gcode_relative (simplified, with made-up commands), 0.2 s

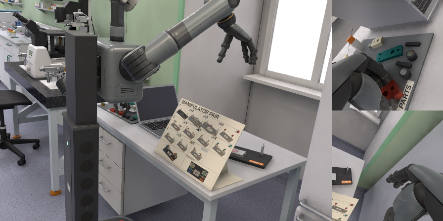R 338 -446 533, 0 0 -100, 98 -19 0, 96, tips 17 -13 122, 29 106 123, 6 107 125, -18 107 121. L 281 512 26, -1 1 -100, -91 42 1, 26, tips 17 -27 122, 26 -70 124, 6 -69 124, -13 -40 64. Base. Camera -470 -1393 715, 47 83 -31, 88 -47 7

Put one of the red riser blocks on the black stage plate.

T2 G91 G1 X-0.1 Y0.0 Z0.8 A0.0 B0.0 C0.0 S10.5
T2 M100 (thumb) -0.4 -2.5 -0.8
T2 M100 (index) -1.0 3.4 -1.1
T2 M100 (middle) 0.0 3.3 -1.4
T2 M100 (ring) 0.0 0.0 -0.9
